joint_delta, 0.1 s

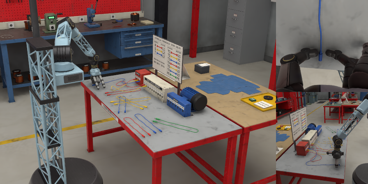R joints -70 72 -30 84 48 38 105, 532 560 4, 1 -3 -100, 6 -100 3, 20, tips 0 -22 157, 30 124 157, 0 21 160, -30 122 159. Torso joints 672. Camera -655 -2411 1222, 45 81 -38, 87 -49 0

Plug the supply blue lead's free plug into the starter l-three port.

R500501500499500501501491t500504501i500500500m500495500r500502498
